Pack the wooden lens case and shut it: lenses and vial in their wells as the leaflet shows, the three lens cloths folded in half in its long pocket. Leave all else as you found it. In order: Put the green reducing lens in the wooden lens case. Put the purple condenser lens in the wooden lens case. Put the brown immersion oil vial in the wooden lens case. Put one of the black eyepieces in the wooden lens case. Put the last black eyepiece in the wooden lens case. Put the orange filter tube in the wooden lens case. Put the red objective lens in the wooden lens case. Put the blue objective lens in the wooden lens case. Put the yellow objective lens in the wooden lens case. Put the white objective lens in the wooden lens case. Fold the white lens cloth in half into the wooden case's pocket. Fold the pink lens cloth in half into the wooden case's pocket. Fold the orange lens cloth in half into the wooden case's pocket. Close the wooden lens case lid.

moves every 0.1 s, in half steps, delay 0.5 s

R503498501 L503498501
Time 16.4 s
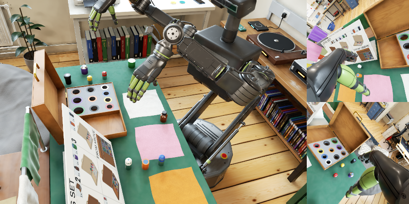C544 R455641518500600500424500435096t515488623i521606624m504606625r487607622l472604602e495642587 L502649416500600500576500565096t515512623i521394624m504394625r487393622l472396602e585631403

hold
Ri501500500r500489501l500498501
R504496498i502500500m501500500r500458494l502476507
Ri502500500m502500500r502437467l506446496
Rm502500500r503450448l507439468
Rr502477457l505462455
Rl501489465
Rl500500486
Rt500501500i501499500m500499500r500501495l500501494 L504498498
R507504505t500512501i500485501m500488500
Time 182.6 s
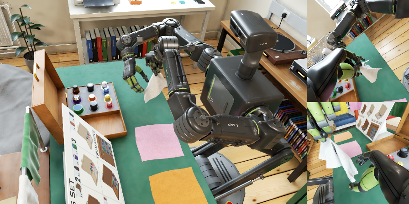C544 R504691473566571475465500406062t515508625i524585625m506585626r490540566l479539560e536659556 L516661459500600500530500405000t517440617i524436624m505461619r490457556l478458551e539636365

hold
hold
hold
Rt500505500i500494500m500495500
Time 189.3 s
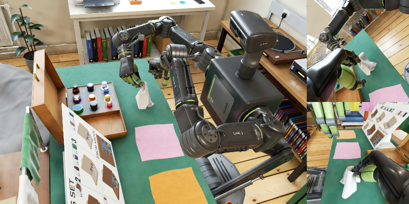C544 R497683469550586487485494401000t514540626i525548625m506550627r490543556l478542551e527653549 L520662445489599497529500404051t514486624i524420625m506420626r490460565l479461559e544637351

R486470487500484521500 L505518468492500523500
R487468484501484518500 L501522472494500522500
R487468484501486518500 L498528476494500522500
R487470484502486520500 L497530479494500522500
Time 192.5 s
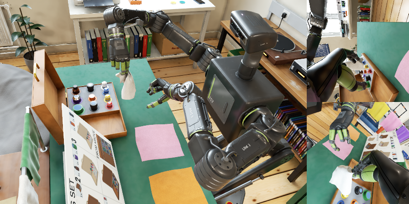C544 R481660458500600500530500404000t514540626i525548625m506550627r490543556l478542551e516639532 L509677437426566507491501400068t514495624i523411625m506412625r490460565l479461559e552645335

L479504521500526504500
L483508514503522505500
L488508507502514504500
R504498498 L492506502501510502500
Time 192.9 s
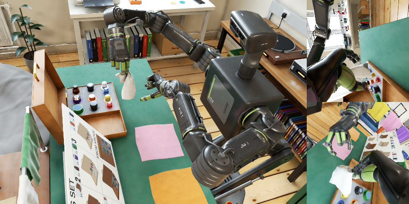C544 R481660458500600500530500404000t514540626i525548625m506550627r490543556l478542551e516639532 L504676444427564524470501405068t514495624i523411625m506412625r490460565l479461559e550645338

L498502501
hold
hold
hold
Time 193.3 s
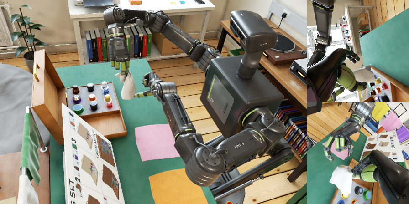C544 R481660458500600500530500404000t514540626i525548625m506550627r490543556l478542551e516639532 L500677448430562535455500411068t514495624i523411625m506412625r490460565l479461559e547651341

hold
L498502501
L493506504
L486512508
L482516510
L479520512
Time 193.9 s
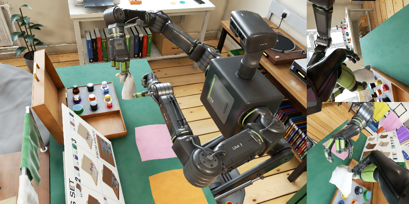C544 R481660458500600500530500404000t514540626i525548625m506550627r490543556l478542551e516639532 L499678449431562537453500412068t514495624i523411625m506412625r490460565l479461559e546653341

L479520512
L482516508
L486512508e492506514
L489508506e494502510
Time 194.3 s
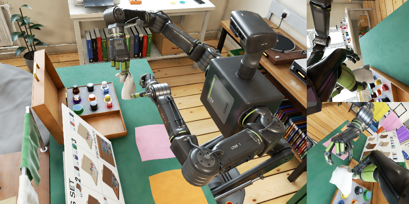C544 R481660458500600500530500404000t514540626i525548625m506550627r490543556l478542551e516639532 L496681450431562537453500412068t514495624i523411625m506412625r490460565l479461559e544655343

L495504503
L500502500
hold
L502498499
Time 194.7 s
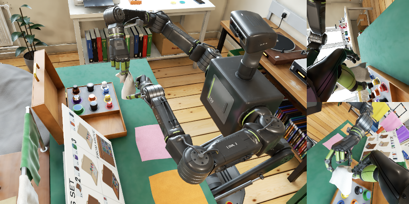C544 R481660458500600500530500404000t514540626i525548625m506550627r490543556l478542551e516639532 L492685453431562537453500412068t514495624i523411625m506412625r490460565l479461559e542658346

hold
Lt501493500i500505500m500505500
hold
Lt500494500i500505500m500505500
Lt500495500i500505500m500505500
Lt500496500i500505500m500505500
Lt500496500i500505500m500504500
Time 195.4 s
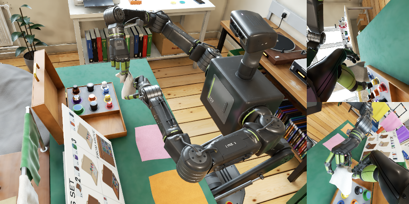C544 R481660458500600500530500404000t514540626i525548625m506550627r490543556l478542551e516639532 L490686453430562537453500412068t514495624i523412625m506412625r490460565l479461559e542658347

Lt500496500i500505500m500505500
Li500505500m500504500
Lt500496500i500505500m500504500
Li500505500m500504500
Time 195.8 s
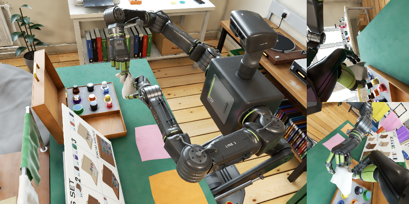C544 R481660458500600500530500404000t514540626i525548625m506550627r490543556l478542551e516639532 L490686453431562537453500412053t515487624i523419625m506419625r490460565l479461559e542658347

Lt500496500i500505500m500504500
Li500505500m500504500
Lt500496500i500505500m500504500
Li500505500m500504500
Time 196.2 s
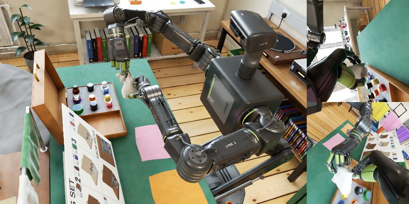C544 R481660458500600500530500404000t514540626i525548625m506550627r490543556l478542551e516639532 L490686453431562537453500412043t515482624i523425625m506425625r490460565l479461559e542658347

Lt500496500i500505500m500504500
Lt500496500i500505500m500504500
Lt500496500i500505500m500504500
Lt500496500i500505500m500504500
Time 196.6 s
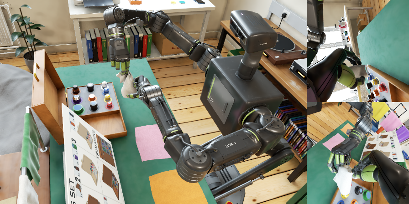C544 R481660458500600500530500404000t514540626i525548625m506550627r490543556l478542551e516639532 L490686453430562537453500412033t515478624i523431625m506430625r490460565l479461559e542658347

Lt500496500i500506500m500504500
Lt500496500i500506500m500504500
Lt500496500i500506500m500504500
Lt500496500i500506499m501504500
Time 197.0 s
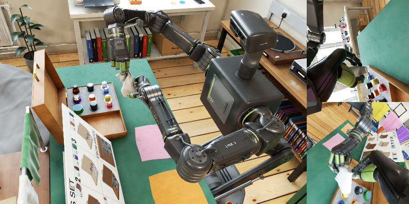C544 R481660458500600500530500404000t514540626i525548625m506550627r490543556l478542551e516639532 L490686453430562537453500412023t515474624i523437626m506435625r490460565l479461559e542658347

Lt500496500i500506499m501504500
Lt499496500i500505499m500504500
Lt499496500i500504499m500505500
Lt500495500m500505500
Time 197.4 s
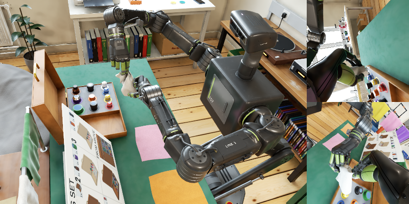C544 R481660458500600500530500404000t514540626i525548625m506550627r490543556l478542551e516639532 L490686453430562537453500412012t515469624i523444626m506440625r490460565l479461559e542658347

Lt500495500i500502500m500505500
Lt500494500m500505500
Lt500493500m500505500
Lt501492499
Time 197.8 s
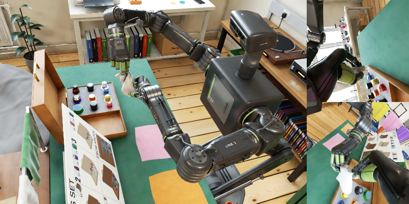C544 R481660458500600500530500404000t514540626i525548625m506550627r490543556l478542551e516639532 L490686453430562537453500412002t515465624i524451625m506445625r490460565l479461559e542658347

Lt501490497i498505499m499505498
Lt502477491i496511496m498511494r500500498l500499498
Lt504466484i494516493m497516490r500500497l501500497
Lt505463481i494517492m498517489l501500497
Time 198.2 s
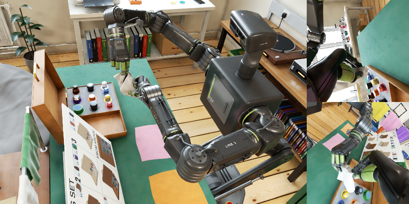C544 R481660458500600500530500404000t514540626i525548625m506550627r490543556l478542551e516639532 L490686453430562537453500412000t514463625i525451625m507450626r490460565l479461559e542658347

Lr500500497l501499497
Lr500500497l500500498
Ll500500498
Lr499500497l500500498
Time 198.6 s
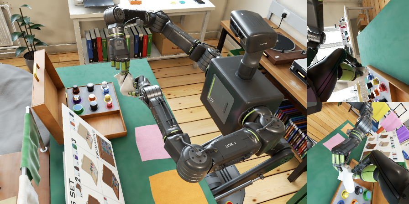C544 R481660458500600500530500404000t514540626i525548625m506550627r490543556l478542551e516639532 L490686453430562537453500412000t514462626i524452625m506451626r490460564l479461558e542658347

Ll500499498
Lr500499497l500499498
R498496496 L501496497499498498500r500499498
R493496492501500502500 L498494496500494496500l500499499
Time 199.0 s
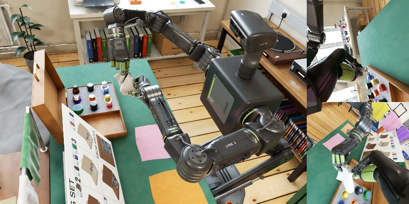C544 R481660458500600500530500404000t514540626i525548625m506550627r490543556l478542551e516639532 L490686453430562537453500412000t514461625i523452625m506451626r491460561l479461555e542658347

R486496487 L496490493500492491500r500499499l500499499
R480494484499500503500 L493488492498488488500
R476494481498500505500 L492488490498486485500r500498499l500499499
R476494481 L492488490498486485500
R476496481500500504500 L491486489498486485500
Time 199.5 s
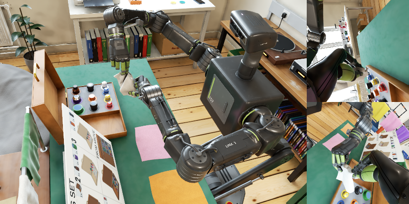C544 R480660458500600500530500404000t514540626i525548625m506550627r490543556l478542551e516639531 L490685453431562536454501411000t514461625i523452625m506451626r490459557l479460552e542657347

R475496480498500505500e491492475 L491486491498486485500
R475496480498500505500e491492475 L490486490498486485500
R476496481498500505500e488496475 L491486491498486485500
R475500480e487500473 L491484491498486485500
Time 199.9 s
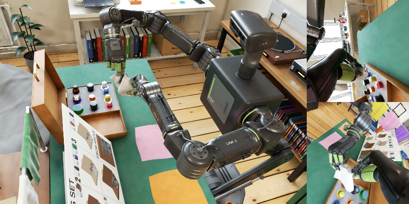C544 R476659455497600499530500404000t514540626i525548625m506550627r490543556l478542551e513638526 L488684451434569529462504407000t514461625i523452625m506451626r490458556l478458551e541653348

R475502480500500504500e490498474 L491488491498486485500
R476500481498500505500 L490488490498486485500
R478500480498500505500 L490488490498486485500
R478502480498500505500 L488488491500486484500
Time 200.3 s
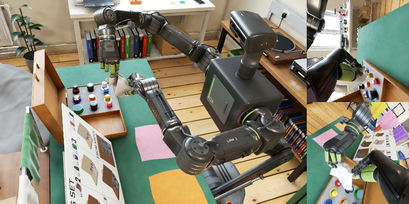C544 R470659451494600499530500404000t514540626i525548625m506550627r490543556l478542551e511637521 L486682449440577522473506404000t514461625i523452625m506451626r490457556l478458551e541649350

R477504479 L488488491498486485500
R478504480499500503500 L488488491498486485500
R479506479498500505500 L488488491498486485500
R479506479 L488490491498486485500
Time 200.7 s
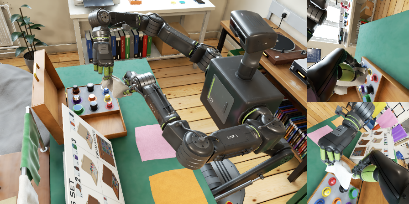C544 R464659447492600497530500405000t514540626i525548625m506550627r490543556l478542551e508636516 L484680447447584515484508402000t514461625i523452625m506451626r490457556l478458551e541646353

R478508480498500505500 L488490491498486485500e498484517
R479508479 L487490489498486485500
R480508481498500505500 L487490489498486485500
R480510481 L485490490498486485500
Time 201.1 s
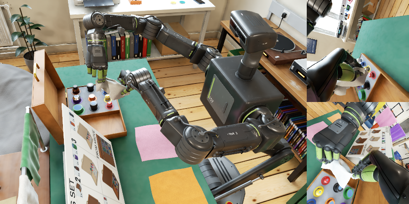C544 R458660442489599497530500405000t514540626i525548625m506550627r490543556l478542551e506637510 L481678445457590510495508400000t514461625i523452625m506451626r490457556l478458551e540644356

R479512479500500504500 L485490490498486485500
R479512479500500504500 L485492490498486485500
R482510480498500505500 L485492490498486485500
R482512480498500505500 L485492490498486485500
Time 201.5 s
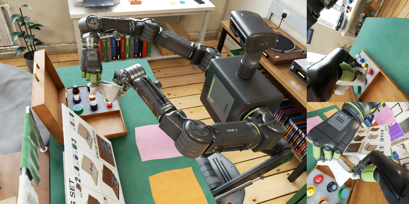C544 R453663438486599496530500405000t514540626i525548625m506550627r490543556l478542551e505638504 L478676443467594505506507400000t514460625i523452625m506451626r490457556l478458551e539641359

R483514482498500505500 L485492490498486485500
R484512484 L486492492498488488500
R488508486500500504500 L489494492499490489500
R494506489 L494496494499494494500
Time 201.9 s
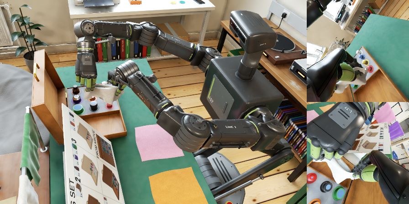C544 R448665434484599495530500405000t515540626i525548625m506550627r490543556l478542551e503640498 L475675441478598501517505402000t514460625i523452625m506451626r490457556l478458551e538640364

R497502495 L497496495500496496500
L499496498
R501498497
R504498498
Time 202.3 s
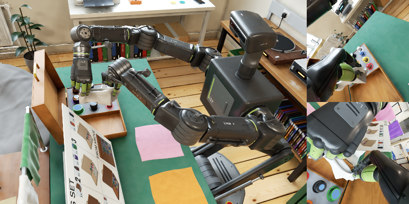C544 R443668431481598494530500405000t515540626i525548625m506550627r490543556l478542551e502641493 L471674439488599498527501404000t514460625i523452625m506451626r490457556l478458551e537640369

Re502494499
hold
hold
hold
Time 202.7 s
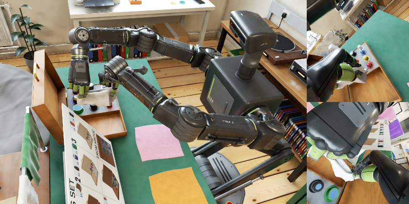C544 R442669430480598494530501405000t515540626i525548625m506550627r490543556l478542551e502642491 L470674438492600498529500404000t514460625i523452625m506451626r490457556l478458551e537640370

hold
hold
R507498501500502496500 L509494500499502498500
R512500505500504491500 L514488501501504497500
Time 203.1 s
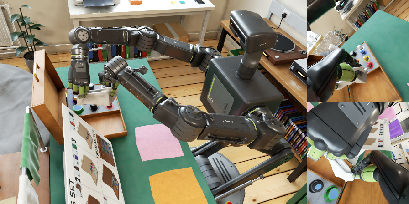C544 R442669430480598494530501405000t515540626i525548625m506550627r490543556l478542551e502641492 L470674438491600498529500404000t514460625i523452625m506451626r490457556l478458551e537640370

R516500509499506487500 L519482505500506496500
R521500513501508481500 L524480507501508493500
R525502516501510477500 L528478510501510493500
R525504516501510477500 L530476509501512493500
R528504517501510477500 L528474510501512493500
R528502517501510477500 L527476508501512493500
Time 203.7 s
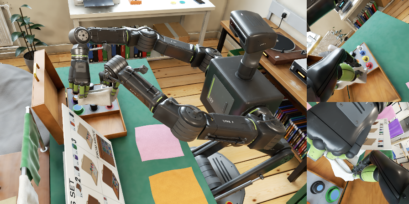C544 R444670430484599495528499404000t515540626i525548625m506550627r490543556l478542551e502641493 L472673439493600498527500404000t514460625i523452625m506451626r490457556l478458551e537639371

R530504518501510477500 L528476510500510491500e503484519
R530506518501510477500 L527478508500510491500e502486520
R530506518501510477500 L525478509501512493500
R530506518502510474500 L524480507501512493500
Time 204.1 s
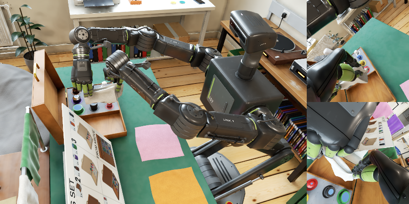C544 R449671434500600496521496402000t515540626i525548625m506550627r490543556l478542551e502643496 L478668441498600498519499402000t513460625i523452625m506451626r490457556l478458551e537638373

R532506517502510474500 L524482507501512493500
R532506517501512477500e503506530 L524482507501512493500
R533508518501510477500 L525482509500512491500
R534508520501510477500 L523484508500510491500
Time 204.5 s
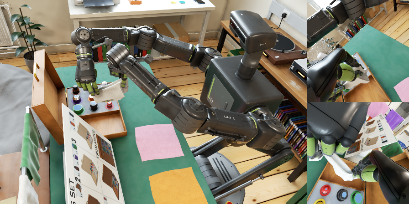C544 R455672438517598496512493401000t515540626i525548625m506550627r490543556l478542551e502645502 L483664443504600499511498401000t513460625i523452625m506451626r490457556l478458551e537635376

R536508519500510475500 L523486508501510493500
R535508517500510475500 L522486506501512493500
R535510517501510477500e508528535 L520488507501512493500
R536510519501510477500 L521490509500512491500
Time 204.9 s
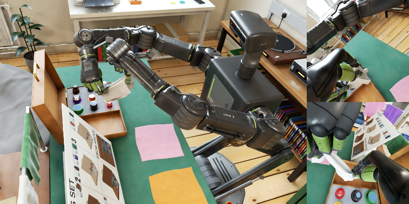C544 R462674442534594494503493400000t515540626i525548625m506550627r490543556l478542551e503647508 L488660445509600498502498400000t513460625i523453625m506451626r490457556l478458551e537635380

R537510521503510476500 L520490507500512491500
R537510518501510477500 L520490507501512493500
R536510516501512477500 L520492507501510493500
R537510518500510475500e515528535 L520494507501510493500
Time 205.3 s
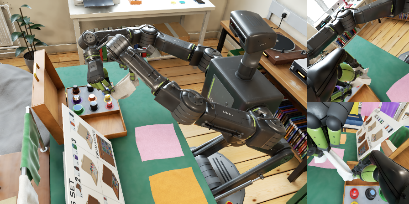C544 R470676446550586492494494400000t515540626i525548625m506550627r490543556l478542551e505651516 L492657447515599498494498400000t513460625i523453625m506451626r490457556l478458551e537634384

R532508517502508478500e514528529 L517494506499510494500
R527506512500508484500 L515494506500508496500
R521502509500506488500 L511496503501506497500
R515502506501504493500 L507498501501504497500
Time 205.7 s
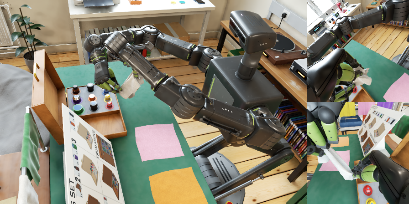C544 R478678450563576488485496401000t515540626i525548625m506550627r490543556l478542551e508655525 L496656449520598496485499401000t513460625i523453625m506451626r490457556l478458551e537635390

hold
R504500500
hold
hold
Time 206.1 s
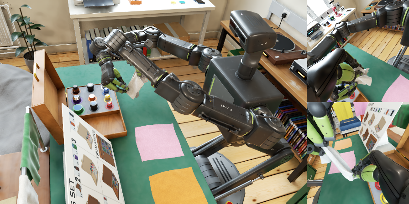C544 R484680454573566483479499402000t515540626i525548625m506550627r490543556l478542551e511660531 L498655451524597495479500402000t513460625i523453625m506451626r490457556l478458551e538635394

hold
Rt503529488i496491496m499489492r500500501l500500501
Rt501499499i501513503m501514500r500499504l501498503
Rt500474500i501536502m500536499r500498508l501497505
Rt499460499i500536500m498538499r500499505l500499504
